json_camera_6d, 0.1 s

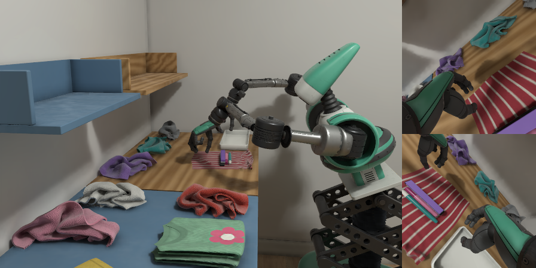R 121 -22 1831, 17 95 24, -98 19 -6, 30, tips 15 24 124, 24 69 125, 7 69 125, -10 41 66, -21 39 60. L 2 67 1617, 0 97 23, 99 3 -14, 30, tips 15 -24 125, 24 -69 126, 6 -69 125, -10 -40 66, -22 -39 59. Base. Camera 511, 0 -97 -23
{"right": {"position": [0.121, -0.022, 1.831], "rotation": [0.105, 0.228, -0.968, -0.979, 0.193, -0.061], "gripper": 0.030, "thumb": [0.015, 0.024, 0.124], "index": [0.024, 0.069, 0.125], "middle": [0.007, 0.069, 0.125], "ring": [-0.010, 0.041, 0.066], "little": [-0.021, 0.039, 0.060]}, "left": {"position": [0.002, 0.067, 1.617], "rotation": [0.142, -0.226, 0.964, 0.990, 0.032, -0.139], "gripper": 0.030, "thumb": [0.015, -0.024, 0.125], "index": [0.024, -0.069, 0.126], "middle": [0.006, -0.069, 0.125], "ring": [-0.010, -0.040, 0.066], "little": [-0.022, -0.039, 0.059]}, "base": [0.000, 0.000, 0.000]}

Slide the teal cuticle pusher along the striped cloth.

{"right": {"position": [0.125, -0.018, 1.823], "rotation": [0.105, 0.211, -0.972, -0.979, 0.192, -0.064], "gripper": 0.030, "thumb": [0.015, 0.024, 0.124], "index": [0.024, 0.069, 0.125], "middle": [0.007, 0.069, 0.125], "ring": [-0.010, 0.041, 0.066], "little": [-0.021, 0.039, 0.060]}, "left": {"position": [0.016, 0.065, 1.617], "rotation": [0.159, -0.235, 0.959, 0.987, 0.028, -0.157], "gripper": 0.031, "thumb": [0.015, -0.023, 0.124], "index": [0.024, -0.069, 0.126], "middle": [0.006, -0.070, 0.125], "ring": [-0.010, -0.040, 0.065], "little": [-0.021, -0.039, 0.059]}, "base": [0.000, 0.000, 0.000]}
